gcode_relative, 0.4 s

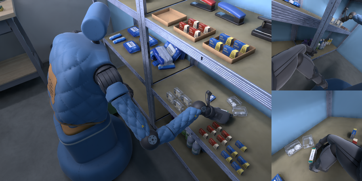R 710 -513 517, 61 34 -72, 39 -91 -10, 33, tips 16 8 123, 26 72 125, 6 44 68, -13 41 61. L 348 82 379, -40 -75 -53, -91 40 11, 96, tips 17 13 122, 29 -106 123, 6 -107 125, -18 -107 121. Camera 39 -944 1421, 27 68 -69, 87 -47 -12

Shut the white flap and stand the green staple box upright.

T1 G91 G1 X0.0 Y0.8 Z-0.8 A0.0 B0.0 C0.0 S35.4
T1 M100 (thumb) -0.9 -7.5 -0.1
T1 M100 (index) 0.0 7.1 1.6
T1 M100 (ring) -0.1 0.0 0.9
